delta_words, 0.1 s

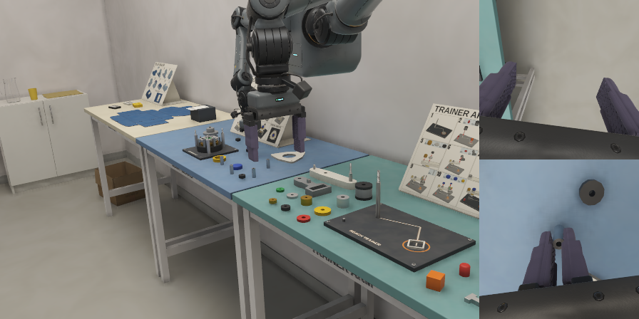R 10 559 1975, 0 100 0, 53 0 85, 13. L 55 279 945, 0 100 0, -92 0 -39, 94. Base. Camera 601, -2 30 95, 100 7 0

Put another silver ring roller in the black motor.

R left 9 up 29 near 6 tipaway 0 close 13 L right 0 B500500500
